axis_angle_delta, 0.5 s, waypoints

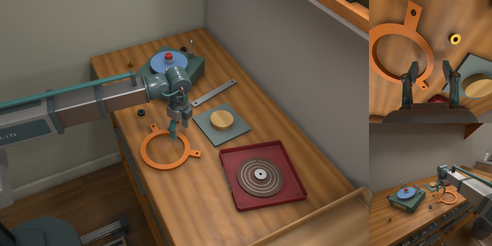R 719 -93 43, 0 0 -100, 90 44 0, 56. Base. Camera 419 -774 916, 28 60 -75, 90 -44 -1

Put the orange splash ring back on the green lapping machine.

position: -0.1 0.1 -2.4; rotation: -0.18 -0.39 -0.90 0.7
base: 0.0 0.0 0.0
